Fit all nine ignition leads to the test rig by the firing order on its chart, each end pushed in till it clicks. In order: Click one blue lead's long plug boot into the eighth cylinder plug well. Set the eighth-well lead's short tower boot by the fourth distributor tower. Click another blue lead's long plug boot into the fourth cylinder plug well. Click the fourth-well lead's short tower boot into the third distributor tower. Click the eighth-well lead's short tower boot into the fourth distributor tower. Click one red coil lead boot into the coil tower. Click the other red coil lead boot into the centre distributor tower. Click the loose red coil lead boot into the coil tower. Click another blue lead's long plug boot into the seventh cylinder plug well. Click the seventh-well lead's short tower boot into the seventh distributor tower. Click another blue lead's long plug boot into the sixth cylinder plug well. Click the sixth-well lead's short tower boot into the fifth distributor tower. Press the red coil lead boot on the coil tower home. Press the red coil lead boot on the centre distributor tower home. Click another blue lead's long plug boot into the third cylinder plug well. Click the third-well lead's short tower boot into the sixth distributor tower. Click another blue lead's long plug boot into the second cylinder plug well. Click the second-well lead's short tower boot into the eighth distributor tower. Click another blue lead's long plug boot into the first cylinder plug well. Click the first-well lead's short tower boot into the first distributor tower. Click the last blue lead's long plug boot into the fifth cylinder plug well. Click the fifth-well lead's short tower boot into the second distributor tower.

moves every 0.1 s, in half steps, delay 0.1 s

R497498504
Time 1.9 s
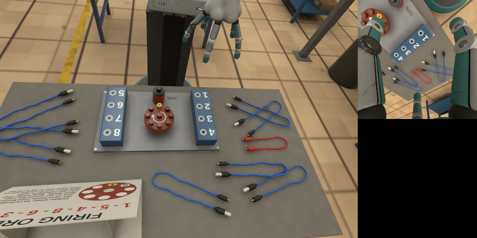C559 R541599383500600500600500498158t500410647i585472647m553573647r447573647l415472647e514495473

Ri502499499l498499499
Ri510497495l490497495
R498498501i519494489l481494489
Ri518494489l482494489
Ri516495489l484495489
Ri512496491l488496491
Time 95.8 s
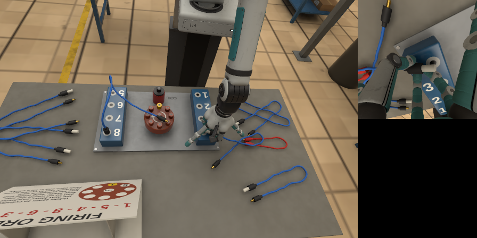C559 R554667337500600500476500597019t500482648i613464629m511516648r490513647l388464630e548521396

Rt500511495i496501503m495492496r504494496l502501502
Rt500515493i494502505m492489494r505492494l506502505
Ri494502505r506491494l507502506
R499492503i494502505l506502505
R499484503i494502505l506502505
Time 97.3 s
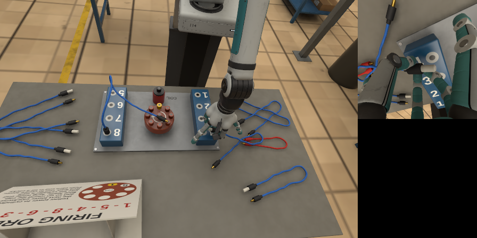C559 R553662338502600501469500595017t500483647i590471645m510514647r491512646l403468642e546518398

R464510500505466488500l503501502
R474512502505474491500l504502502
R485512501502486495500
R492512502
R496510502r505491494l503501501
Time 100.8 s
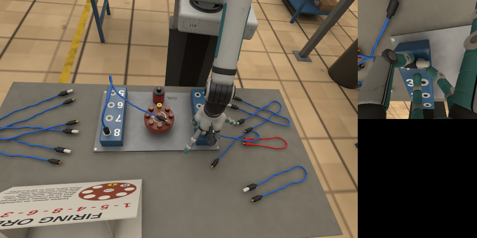C559 R548662337508600504451500587030t500478647i612464629m514519647r486519647l388464630e543519397

R543474492495530512500t500501500i500500499m499498500r501499500l499499499
R541478493495530512500t500503499i499500500m498498499r502498499
R525486497496518506500t500506497i496501503m496495497r503496498l501500500
Rt500499501i501500499m500500501r500500501l498500498
R498498501500500500500m501501501
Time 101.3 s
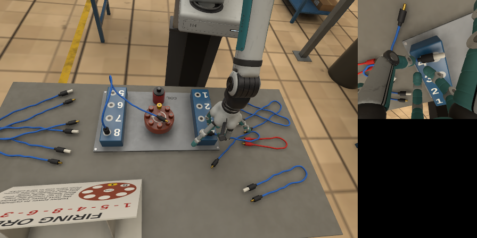C559 R556658335501600500469500595021t500483645i610464631m511515645r489516645l390464631e549516400

Rt500496502
hold
hold
R496500502
R494500501 B499501500
R493498499 B499503500
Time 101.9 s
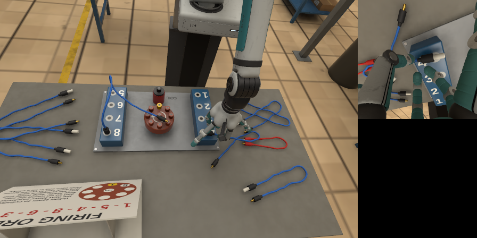C559 R556658335500600500468500595026t500479647i612464629m512517646r488517647l387464629e549517400

R493496499 B499504500
R490498498 B498504500
R488500497 B497505500
R486498498 B497507500
R483498497 B497508500
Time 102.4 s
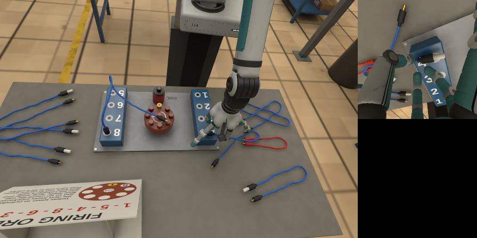C559 R556658335500600500468500595027t500479647i612464629m512517646r488517647l387464629e550517401

R482498495 B497508500
R482498495 B496508500
R479498494 B496509500
R477498494 B496511500
R476498492 B495512500
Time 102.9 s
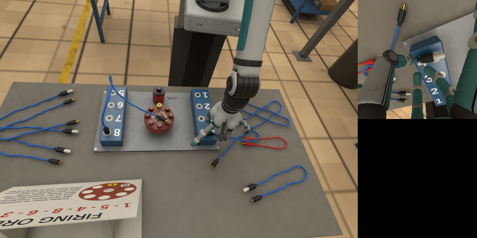C559 R556658335501600500468500595027t500479647i612464629m512517646r488517647l387464629e553518402

R476498492 B495512500
R474498493 B495512500
R471498492 B495513500
R471498492 B494514500
R471498492 B494514500
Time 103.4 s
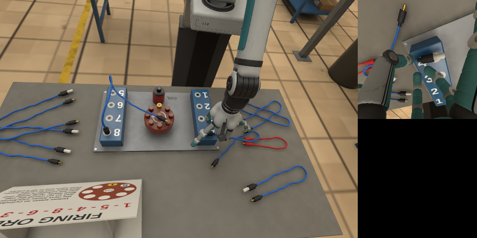C559 R556658335501600500468500595027t500479647i612464629m512517646r488517647l387464629e557519403

R471498492 B494514500
R471498490 B494515500
R468498489 B493515500
R468498489 B493515500
R469498491 B494516500
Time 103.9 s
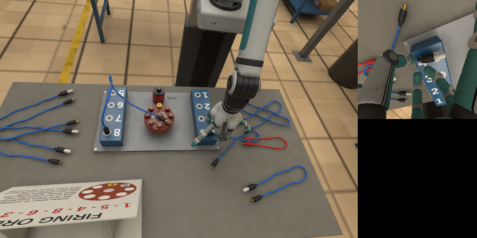C559 R556658335501600500468500595027t500479647i612464629m512517646r488517647l387464629e561521405

R468498489 B494516500
R468500489 B493515500
R468498489 B493515500
R469498491 B494516500
R471498490 B494516500
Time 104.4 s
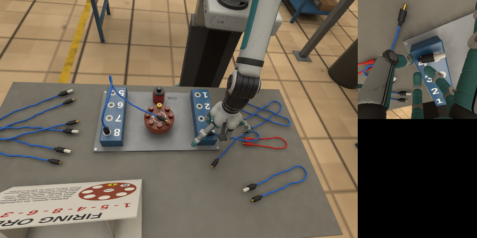C559 R557658335501600500468500595027t500479647i612464629m512517646r488517647l387464629e566523407

R470498488 B493515500
R469498491 B493514500
R470498493 B494514500
R471498492 B495514500
R473500491 B495514500
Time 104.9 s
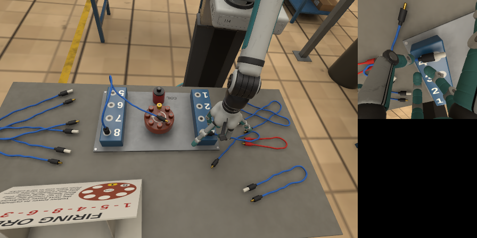C559 R557658335501600500468500595027t500479647i612464629m512517646r488517647l387464629e570525409

R473498491 B494513500
R474498493 B494513500
R475498494 B495512500
R479498493 B496511500
R480498492 B496510500
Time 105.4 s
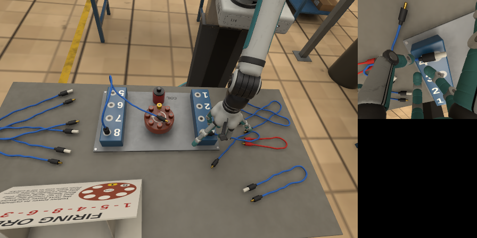C559 R557658335500600500468500595027t500479647i612464629m512517646r488517647l387464629e574528410

R479498494 B496510500
R480498496 B496509500
R484498495 B496508500
R487498495 B497507500
R488498497 B498506500
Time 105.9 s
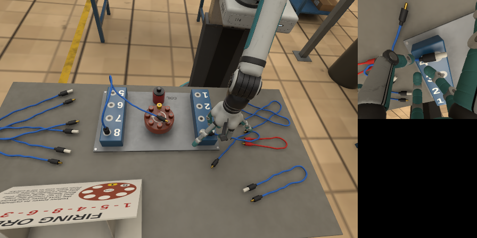C559 R557658335500600500468500595027t500479647i612464629m512517646r488517647l387464629e576529411

R488498499 B498505500
R491500500 B498504500
R493498499 B498503500
B499502500
R496498502
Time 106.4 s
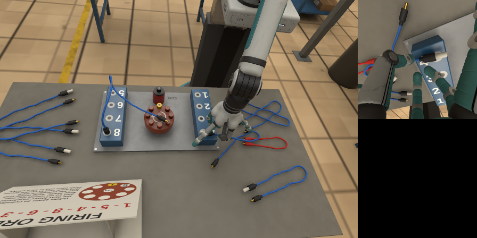C559 R557658335500600500468500595027t500479647i612464629m512517646r488517647l387464629e577530412

hold
hold
hold
R487508506498518505500
R478518509498534510500
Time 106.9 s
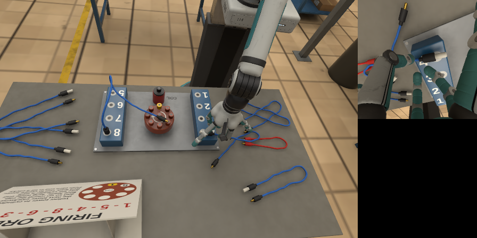C559 R556659336499600499474500596027t500479647i612464629m512517646r488517647l387464629e577530412

R476522510499536512500
R480524510499532512500
R489530505499520507500
R495530503
R499518503
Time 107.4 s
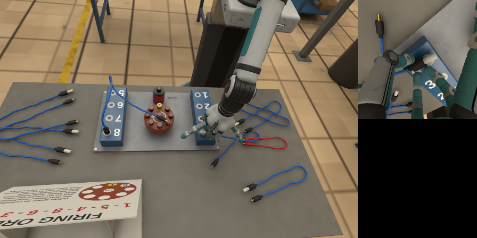C559 R551667337491600500496500600027t500479647i612464629m512517646r488517647l387464629e576534409

hold
hold
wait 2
Rt500502500m499499500r500499500
Rt500505500m497496500r502496500
Rt500508500m495493500
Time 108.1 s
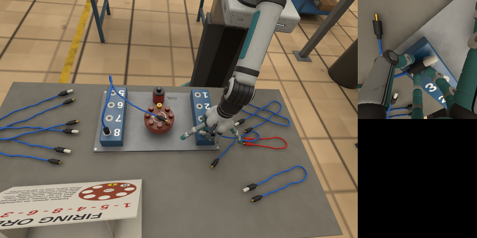C559 R552667337491600500496500600024t500480647i612464629m512517646r489516646l387464629e576535409

Rt500505500m497496500r502496500
R498500501t500502498m499499498r501498499
Rt500507495i499500501m497495495r503495496l503501503
Rt500511493i497501503m495492494r506492494l506501505
Rt500512493i495502505m494492495r506491495
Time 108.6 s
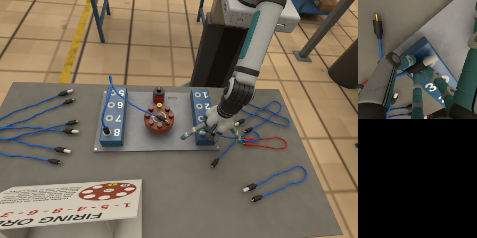C559 R551667337491600500496500600018t500483646i612464630m510514646r490514646l388464630e576535409

R499496503i494502505m495492496l506502505
R499488503t500511494i494502505r504492496l506502505
R499478503i494502505l506502505
R501468502i494502504r504491495l506502504
R501464502i494502504l506502504
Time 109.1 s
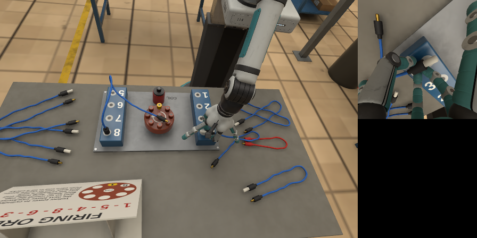C559 R551664337491600500496500600017t500483646i604467637m509514646r491514646l397467638e577532410

R498474501i493502504l506502504
R499490503i493502504m496492496l506502504
Ri493502504
Ri494502503
Ri495502503
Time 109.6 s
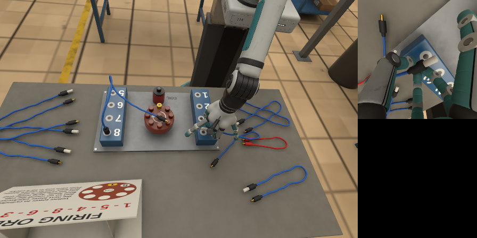C559 R551660337491600500496500600017t500483646i594470643m509514646r491514646l406469643e577531412

R501498502501500497500
R507496501509500487500
R515494499516498474500
R520496499516496465500
R521496501514494460500
